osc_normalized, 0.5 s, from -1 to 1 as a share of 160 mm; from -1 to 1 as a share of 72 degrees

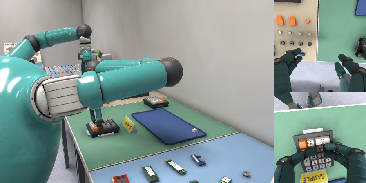R 330 -48 34, 7 12 -99, 46 88 14, 16, tips 0 -16 127, 12 18 131, -12 17 130. L 472 186 172, 1 0 -100, -41 -91 0, 97, tips 0 58 145, 12 -57 146, -12 -57 147. Base. Camera -238 -799 417, 71 65 -26, 67 -74 -3

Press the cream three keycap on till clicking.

[-0.002, -0.003, 0.036, 0.000, 0.000, 0.000, 0.52, 0.000, -0.008, 0.007, 0.000, 0.000, 0.000, 0.000, 0.000, 0.000, 0.000, 0.000, 0.000, 0.000, 0.000, 0.000, -0.55, 0.000, 0.000, 0.000, 0.000, 0.000, 0.000, 0.000, 0.000, 0.000, 0.000, 0.000, 0.000]
